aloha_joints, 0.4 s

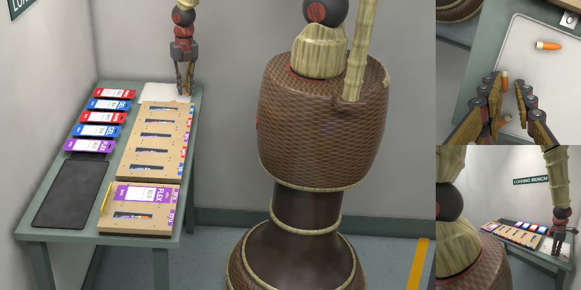R joints 34 24 45 91 0 20 -144, 447 -276 26, 0 1 -100, 94 33 0, 18. Torso joints 237. Camera 339 1397 871, -1 -84 -54, -100 -1 3
[0.587, 0.420, 0.782, 1.584, 0.008, 0.357, -2.506, 0.14, 0.237]

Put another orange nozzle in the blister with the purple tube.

[0.583, 0.430, 0.782, 1.575, 0.008, 0.356, -2.503, 0.14, 0.237]
